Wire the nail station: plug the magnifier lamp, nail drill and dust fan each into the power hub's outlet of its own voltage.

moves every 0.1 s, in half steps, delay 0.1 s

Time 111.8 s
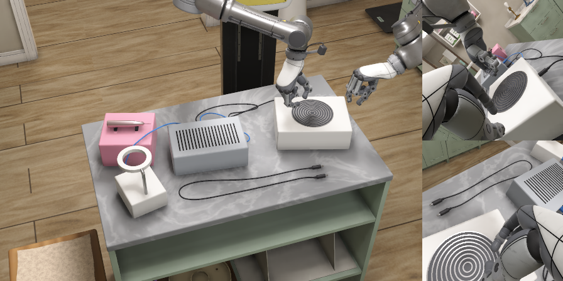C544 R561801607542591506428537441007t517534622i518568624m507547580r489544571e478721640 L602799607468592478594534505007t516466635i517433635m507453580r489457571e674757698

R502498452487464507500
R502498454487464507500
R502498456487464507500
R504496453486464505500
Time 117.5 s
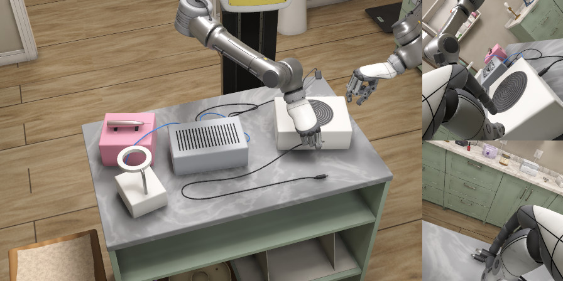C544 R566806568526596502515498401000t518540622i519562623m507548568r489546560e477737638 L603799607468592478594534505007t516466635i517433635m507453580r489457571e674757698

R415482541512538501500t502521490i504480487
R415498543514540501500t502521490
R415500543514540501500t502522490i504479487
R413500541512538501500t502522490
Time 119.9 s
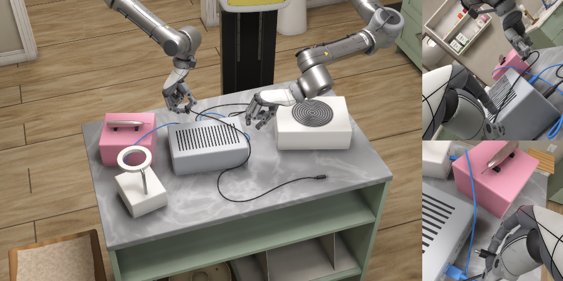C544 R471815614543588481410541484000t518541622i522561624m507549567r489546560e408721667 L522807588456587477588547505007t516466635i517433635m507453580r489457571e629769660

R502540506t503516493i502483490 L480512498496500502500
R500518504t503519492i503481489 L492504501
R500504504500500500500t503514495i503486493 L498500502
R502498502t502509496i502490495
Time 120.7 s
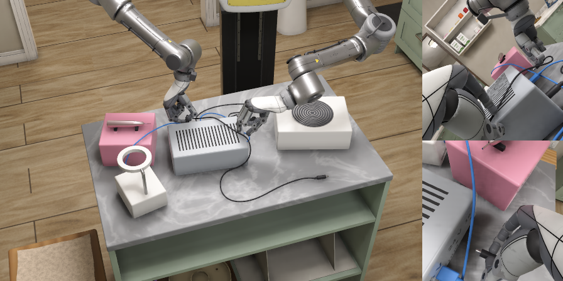C544 R470825614543588482410540484000t518540622i519562624m507549567r488547560e409726665 L516810587455586476588548505007t516466635i517433635m507453580r489457571e624772659

R504496502
hold
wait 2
R504498498 L502502502
R505498490500502500500 L502504502
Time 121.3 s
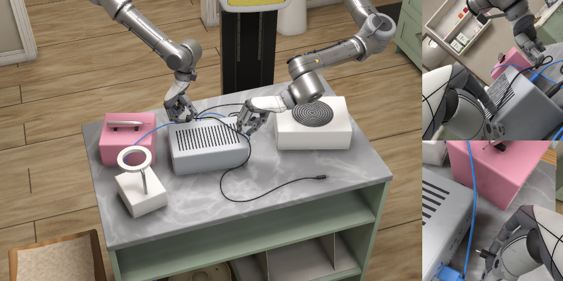C544 R471825614543588482410540484000t518540622i519562624m507549567r488547560e410726664 L516810587455586476588548505007t516466635i517433635m507453580r489457571e624772659

R506498479 L502506502
R506498473502504500500 L500508502
R506498475
R505498484
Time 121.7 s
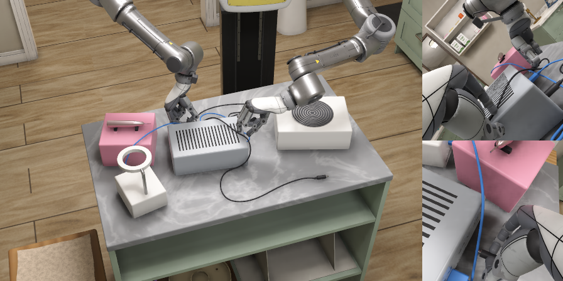C544 R472825610543589482410541486000t518540622i519562624m507549567r488547560e412727662 L517811587454585476587548505007t516466635i517432635m507453580r489457571e624773659

R503498492 L500506502
hold
hold
hold
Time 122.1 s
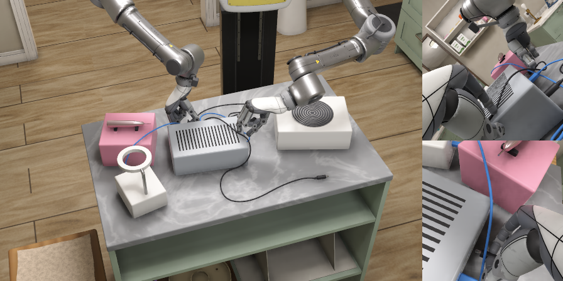C544 R472825608543589481410541486000t518540622i519562624m507549567r488547560e412727661 L517811587454585476587548505007t516466635i517432635m507453580r489457571e624773659

hold
R500498502500502502500
Li500501501
R500500500500500500500
hold
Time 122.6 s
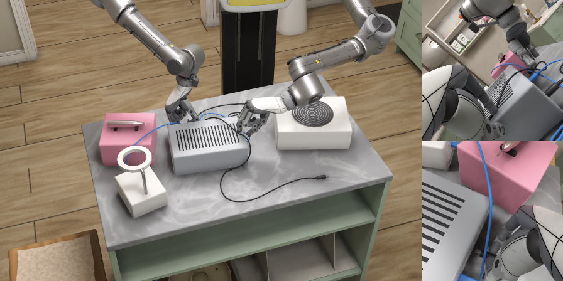C544 R472825608542589481409540487000t518540622i519562624m507549567r488547560e413727661 L517811587454585476587549505007t516466635i517433636m507453580r489457571e624773659

hold
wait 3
Li500499499
hold
hold
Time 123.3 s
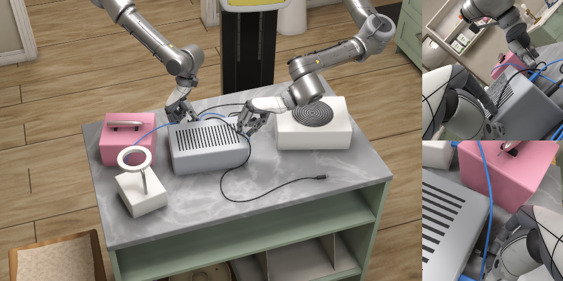C544 R472825608542589481409540487000t518540622i519562624m507549567r488547560e413727661 L517811587454585476587549505007t516466635i517433635m507453580r489457571e624773659

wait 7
Li499500501
hold
hold
L500506502
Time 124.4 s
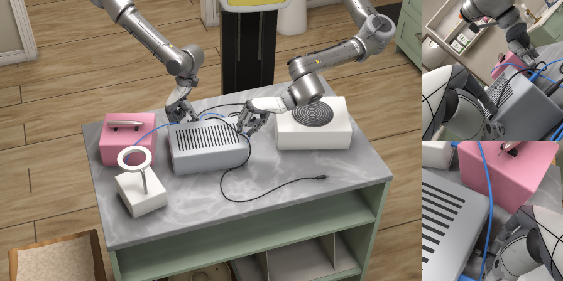C544 R472825608542589481409540487000t518540622i519562624m507549567r488547560e413727661 L517811587454585476587549505007t516466635i516433636m507453580r489457571e624773659

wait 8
Li500500499
hold
hold
R502496500
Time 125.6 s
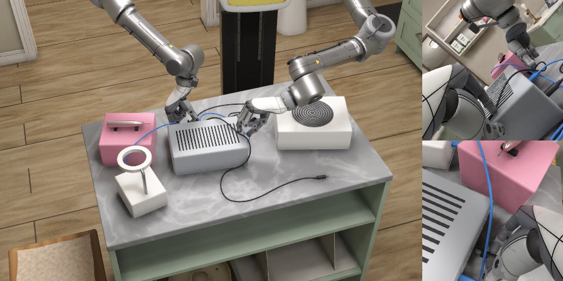C544 R472825608542589481409540487000t518540622i519562624m507549567r488547560e413727661 L517811587454585476587548505007t516466635i517432635m507453580r489457571e624773659

R502496496
R502496494
R501498492
R503498492
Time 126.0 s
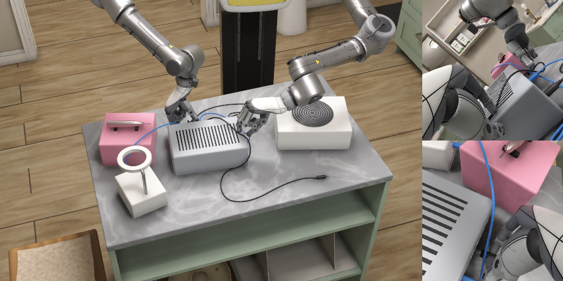C544 R472825606542589482409540487000t518540622i519562624m507549567r488547560e413727661 L517811587454585476587548505007t516466635i516432635m507453580r489457571e624773659

R503498494 Li500501501
Rt501513495i502487493
Rt501515495i503485492
R502500498t502517493i504483490
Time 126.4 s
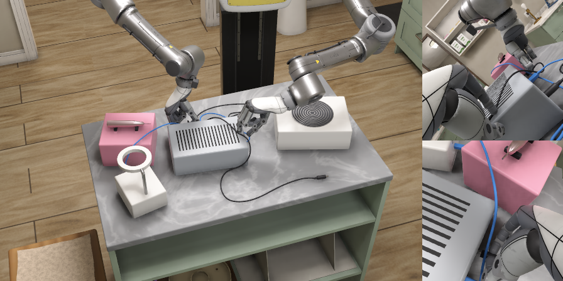C544 R472825606542589481409540487000t518540622i519561624m507549567r488547560e413728661 L517811587454585476587548505007t516466635i516433636m507453580r489457571e624773659

Rt502519492i504481489
Rt502521490i504479487
R504498496t503523490i505478487e509496493
R503498490t502522490
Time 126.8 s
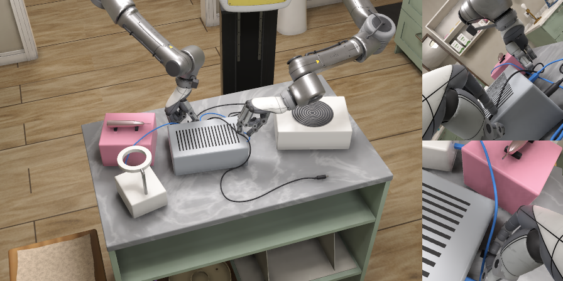C544 R472825606542589481409540487000t518541622i520561624m507549567r488547560e413728661 L517811587454585476587548505007t516466635i516433636m507453580r489457571e624773659

R505498486t502522490
R505500484t503523489
R505498484t503523489 Li500500499
R505498486t503523489
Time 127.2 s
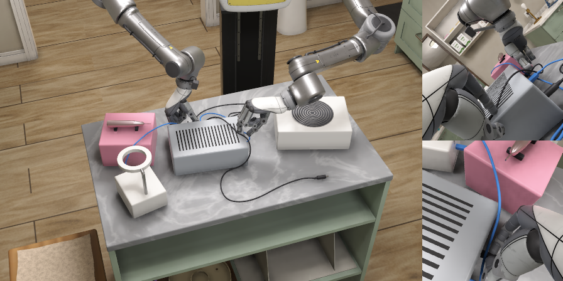C544 R472825604542589482409540487000t518541622i519561623m507549567r488547560e415727660 L517811587454585475587548505007t516466635i516433636m507453580r489457571e624773659

Rt503523489
Rt503523489
Rt503523489
R503498494t503523489
R502498496t503523489
R502498500t503523489
R500498504t503523489
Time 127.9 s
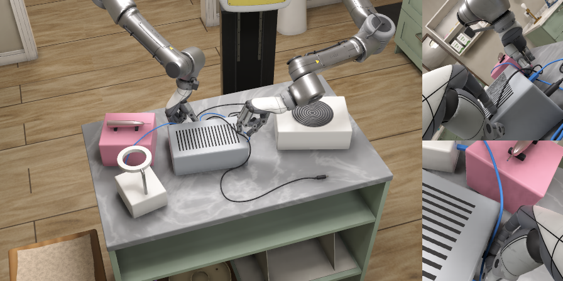C544 R472825604542589481409540487000t518541622i519561623m507549567r488547560e415727660 L517811587454585476587548505007t516466635i516432635m507453580r489457571e624773659

R500498504t503523489
Rt503523489
Rt502519492i504482490 Li500501501
Rt501513495i502488494
Rt501511496i502490495
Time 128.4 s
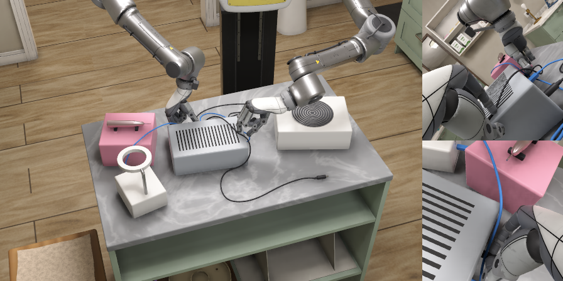C544 R472825604542589481409540487000t518541622i519561624m507549567r488547560e414727660 L517811587454585476587548505007t516466635i516432635m507453580r489457571e624773659

Rt501510496i502491495m500500501r501500501 Li500501500
R502498500t500504498i501496497m500499505r501498504
Rt499496499i499504499m500498509r501497509
Rt499493500i499506500m500499511r500498508
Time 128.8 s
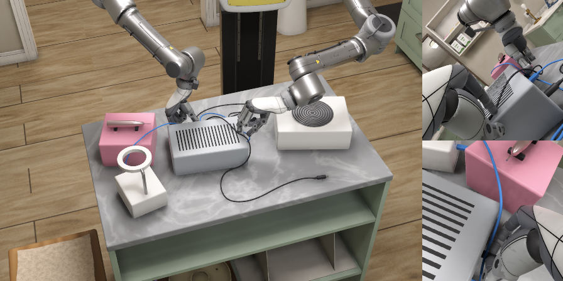C544 R473825604542589481409540487000t518540622i519562624m507548570r489546562e414727660 L517811587454585476587549505007t516466635i516433636m507453580r489457571e624773659

Rt499493500i499506500r500499506
Rm500499504r500499504
R498494502t500499500i500501500m500500502
R495484506 Li500501499
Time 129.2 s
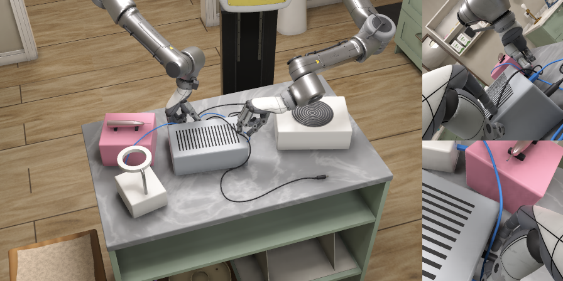C544 R472825604542589481409540487008t517533622i518569624m507547580r489543571e414727660 L517811587454585476587549505007t516466635i516433636m507453580r489457571e624773659

R489468513 L500502502
R485446517 L500490504
R485430517 L504474506e503476494
R493422513 L509454507
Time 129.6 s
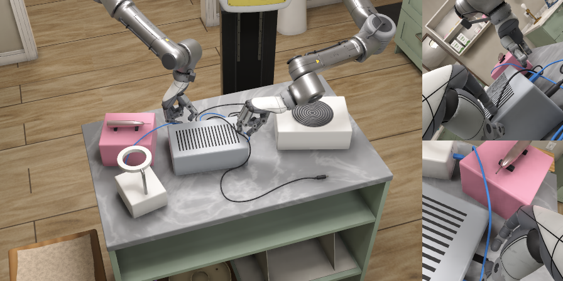C544 R469815607542589481409540487008t517533622i518569624m507547580r489543571e410722665 L517810587454586476588548505006t516466635i517434635m507453580r489457571e625771659

R500428506 L513446509i500499501
R504446504 L513456509
R502466502 L508470505
hold
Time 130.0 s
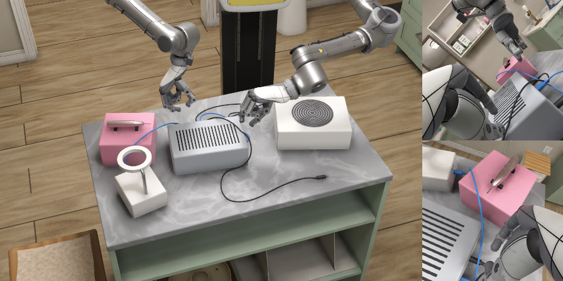C544 R469804607542589481409540487008t517533622i518569624m507547580r489543571e408717668 L519801588455586476588548505007t516466635i517433636m507453580r489457571e628766659

hold
hold
R502498502 L502498504
hold
hold
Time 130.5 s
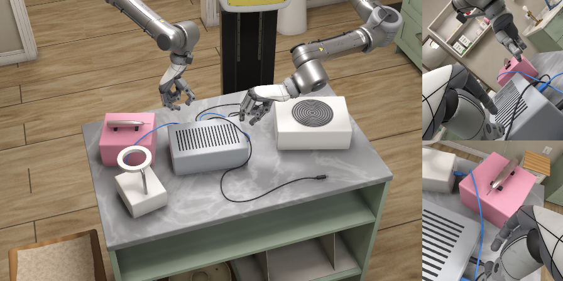C544 R469803607542589481409540487008t517533622i518569624m507547580r489543571e408717669 L519801588455586476588548505007t516466635i517433636m507453580r489457571e628765659

R504498502 L504498504
L506498503
hold
hold
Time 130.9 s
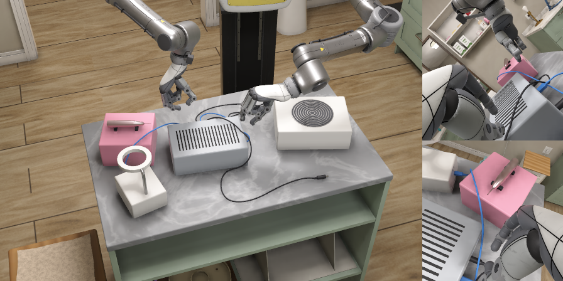C544 R470803607542589481409540487008t517533622i518569624m507547580r489543571e408717668 L519801588455586476588548505007t516466635i517433636m507453580r489457571e629766659

hold
B500497502
B501487510
B503472522
B505458533
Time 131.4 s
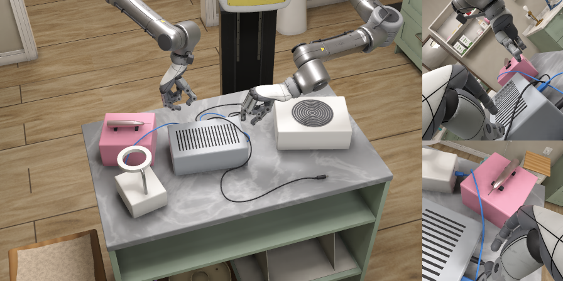C544 R470803606542589482409540486008t517533622i518569624m507547580r489543571e407717667 L520800588454586475587548506007t516466635i517433636m507453580r489457571e628766660

B506448540
B506443544
B506445543
B505452538
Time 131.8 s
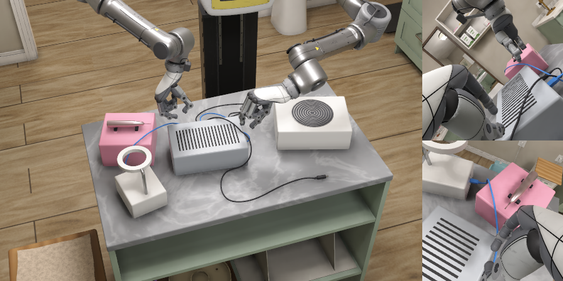C544 R467803596544589487412540476008t517533622i518569624m507547580r489543571e399717650 L518801583458586471586548515007t516466635i517433636m507453580r489457571e619766666

B504464529
B502479517
hold
hold
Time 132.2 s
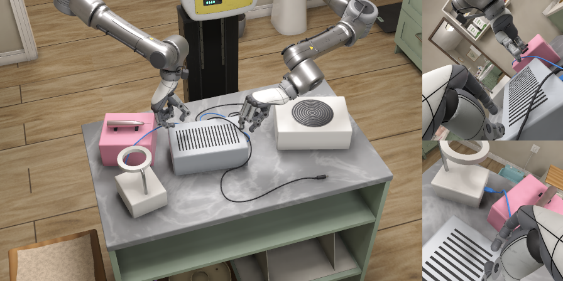C544 R466804588545589491414541469008t517533622i518569624m507547580r489543571e394716636 L518801580460586467585548523007t516466635i517433636m507453580r489457571e612766672

hold
hold
hold
hold
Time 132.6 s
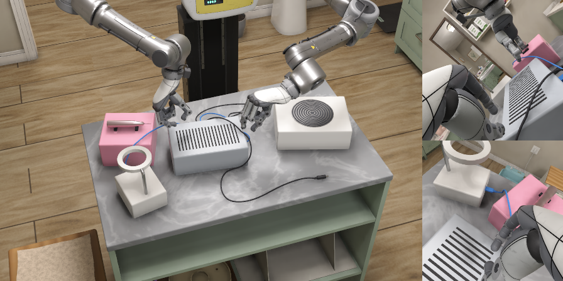C544 R466803588545589490414540469008t517533622i518569624m507547580r489543571e394717636 L519800580460586467585548523007t516466635i517433636m507453580r489457571e611766671

hold
L502496504
hold
hold
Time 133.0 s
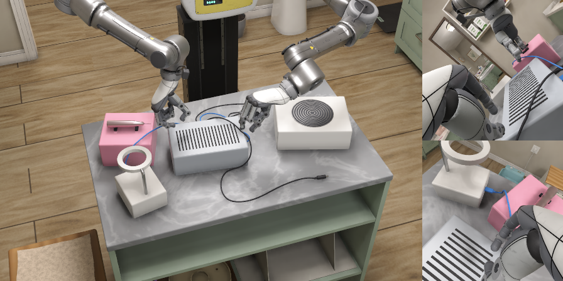C544 R466803588545589490414540469008t517533622i518569624m507547580r489543571e394717636 L519800580460586467585548523007t516466635i517433636m507453580r489457571e611766671

Ri500499500 L513494511
R502498502t500502500i500497499m500500499r500500499 L528490524
R516494499498494502500t500501500i500499500m499500500r499500500 L551484540500502500500
R534488493498488504500t500502500i500497499r500500499 L567480553
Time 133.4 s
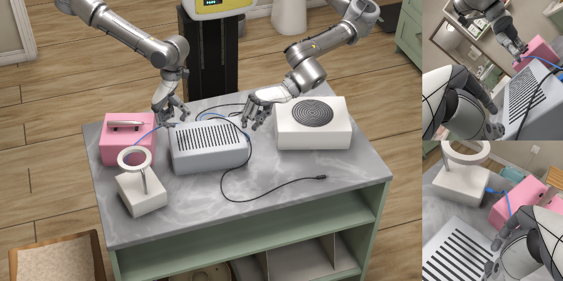C544 R466803588545589491414540469007t517534622i518567623m507547580r489543571e395717635 L522799582460586467585548523007t516466635i517433636m507453580r489457571e617765675

R557484485497478506500t500499500i500500501r500500501 L581476562e563490555
R576484476495470508500 L588476565500502500500e566488565
R590488473495466510500t500499500i500501500 L588474567500504500500e562492569
R596494470493464511500 L588474567e556494570
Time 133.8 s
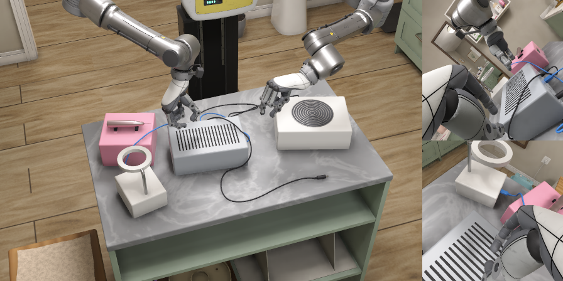C544 R476801585543590495418536456007t517534622i518567624m506547580r489543571e402716631 L536795593460586467585548522007t516466635i517433636m507453580r489457571e628763685

R598498470491462509500 L588472567502504500500e552492572
R598496470491462507500 L588472565502504500500e546490570
R598496470491462507500m501500500 L586474567502504500500e542490573
R598496470489462507500 L586474567500504500500e538490575
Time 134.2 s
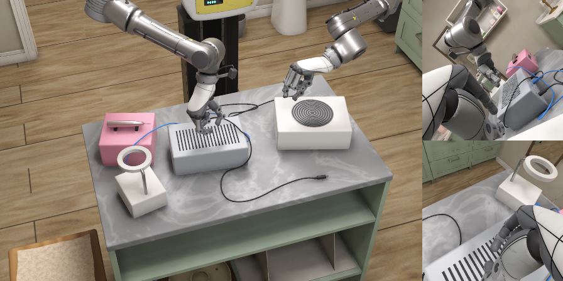C544 R496801578536593501430528434007t517534622i519568623m506547580r489543572e419717624 L554790606460586468586548520007t516466635i517433636m507453580r489457571e639760701

R596498470489462507500 L588474567500504500500e534488575
R596498470488462505500 L588474565502504500500e530484574
R596498470486462503500 L586474565502504500500
R596498470486462503500 L586474565502504500500
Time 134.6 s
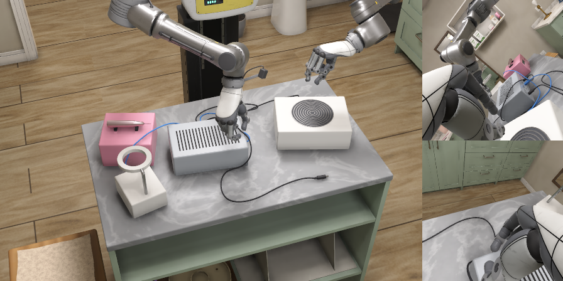C544 R518801571530595505452519414007t517534622i518568623m507547580r489543572e439720620 L575785621460586468586547518007t516466635i517433636m507453580r489457571e649756722

R594498470486462503500 L586474565502504500500
R594498470486462501500 L586472565502504500500e513476563
R594498470486462499500 L586472565502504500500e511468561
R592500470486462499500 L586472565e509466561
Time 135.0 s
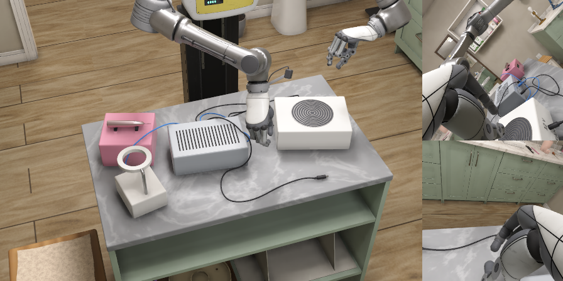C544 R536801566526596505474512404007t517534622i518568623m507547580r489543572e451723619 L591780632459586469586547517007t516466635i517433636m507453580r489457571e652752734

R592500470486462497500 L586474565502504500500e507472556
R592504470486462497500 L586474565e502470550
R586526471486464497500 L586474565500504500500e502482546
R572556476488470497500 L584474565500504500500e499506542
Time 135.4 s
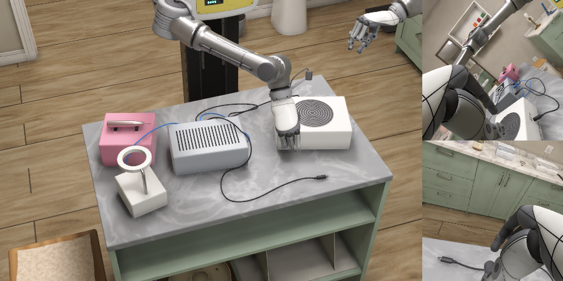C544 R558802558524597504504503400007t517534622i518568623m507547580r489543572e469734621 L611775647459586470587547515007t516466635i517433636m507453580r489457571e653743751

R547580484492480495500 L579476562502504500500e499526532
R521592492 L573478556
R502578496496498496500 L556482544
R496552500 L537484531502502498500
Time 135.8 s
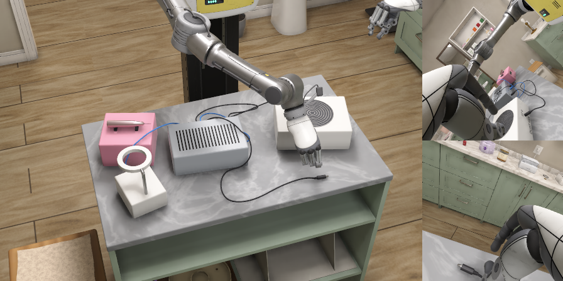C544 R567816555525597503517499401007t517534622i518568623m507547580r489543572e476746623 L625771658458586470587547514007t516466635i517433636m507453580r489457571e653745757

R494524500e511520507 L518492519e501558490
R496508502e506514505
Re506510503
hold
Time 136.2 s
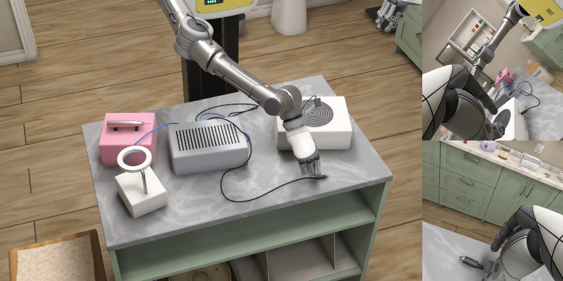C544 R567823555526597502517497401007t517534622i518568623m507547580r489543572e478750623 L631769662459586471588546514007t516466635i517433636m507453580r489457571e652750758

hold
hold
hold
R494498504 L496498502
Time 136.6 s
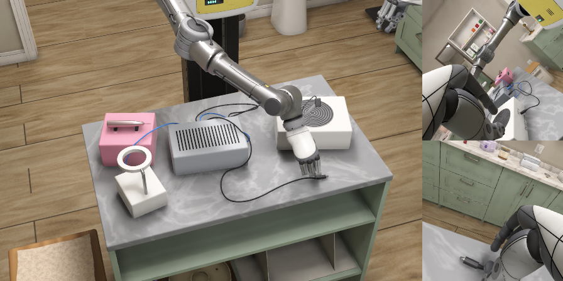C544 R567823555526597502517497401007t517534622i518568623m507547580r489543572e478750623 L631769662459586471588546514007t516466635i517433636m507453580r489457571e652750758

R492498505 L492498501
hold
hold
hold
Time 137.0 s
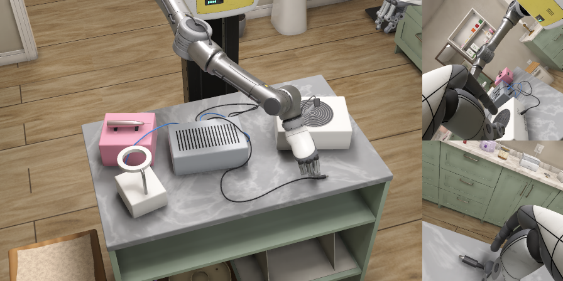C544 R566823555526597502517497401007t517534622i518568623m507547580r489543572e477750623 L630769661459586471588546513007t516466635i517433636m507453580r489457571e652750758

hold
R504508504
R512518505502498500500
R519530508
R519534506500498498500
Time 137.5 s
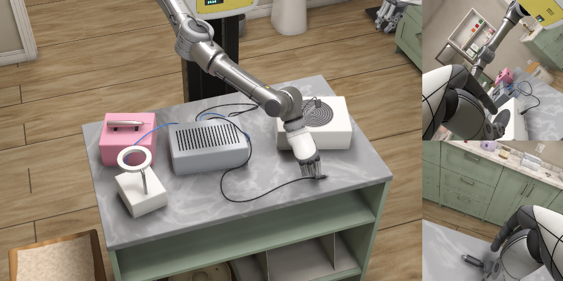C544 R568825555525597502517498402007t517534622i518568623m507547580r489543572e479752624 L630769661459586471588546514007t516466635i517433636m507453580r489457571e652750758

R513532507
R504524506
R502516504
R500514504
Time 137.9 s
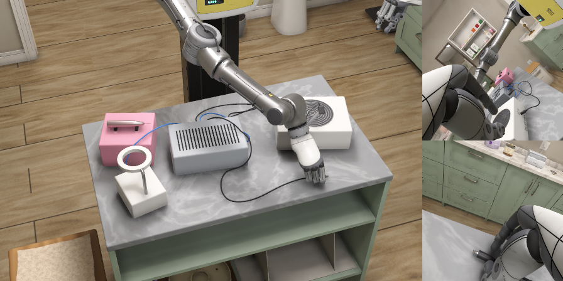C544 R571832556526596503518498402007t517534622i518568623m507547580r489543572e484758627 L630769661459586471588546514007t516466635i517433636m507453580r489457571e652750758

hold
R498502504
Rt500501500i500498500r500500499
Rt500504499i500495498m500500497r500500497
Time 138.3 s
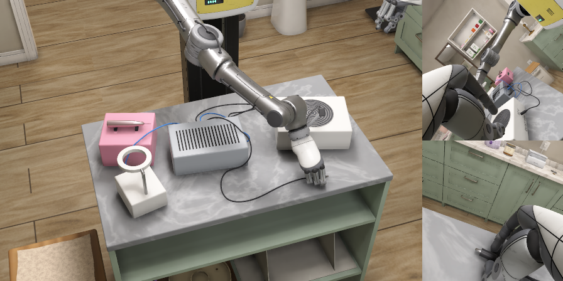C544 R572833556526596503518498402007t517534622i518567623m507547580r489543572e485759628 L630769662459586471588546513007t516466635i517433636m507453580r489457571e652750758

Rt500509498i501491497
Rt501515495i503486493m500500496r500500497
Rt502520493i504482491m500500497r500500497
Rt501518493i503484491m500500497r500500497
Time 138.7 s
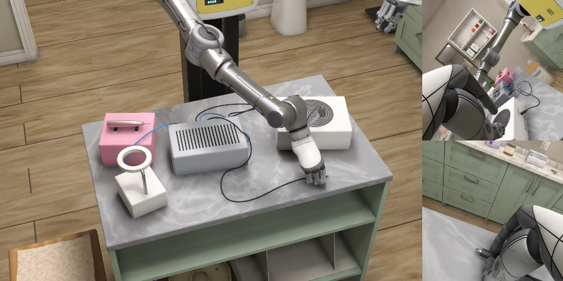C544 R572834556526596503518498402000t518539620i519562621m507547577r489543569e485759628 L630769661459586471588546514007t516466635i517433636m507453580r489457571e652751758

Rt501518493i503483491m500500497r500500497
Rt501519493m500500497r500501497
Rt501516494i501484492m500500497r500501497
Rt502517493i501483491m500500497r500501497
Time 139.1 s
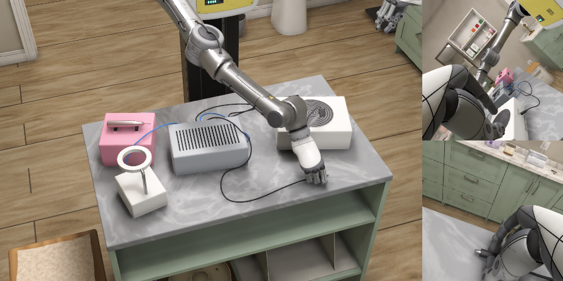C544 R572834556526596503518498402000t518540620i522561621m507547573r489544565e485759628 L630769661459586471588546514007t516466635i517433636m507453580r489457571e652750758

R496496504t502518492i501482490m500500497r500501497
R496484504t502519492m500501497
R496464502t502519492r500501499
R496430502t501514495i502487493r500502499
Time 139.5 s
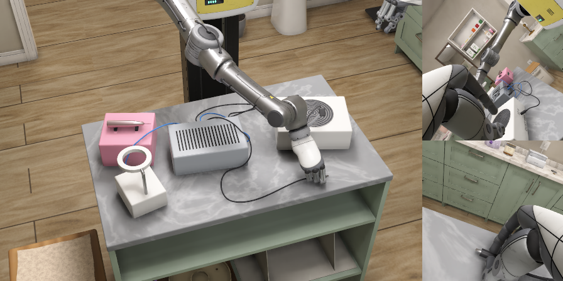C544 R572832556526596503518498402000t518540621i519561622m507548569r489545561e484757627 L630769661459586471588546514007t516466635i517433636m507453580r489457571e652750758

R496402502t500508497i501492496m500501498 L494498502
R496386504t500508497i501493497m500501499 L482500499e499522490
R492382505t501511496i502490495 L463504493500502500500e499538484
R481384508502504500500t501513495i502488494 L438508483
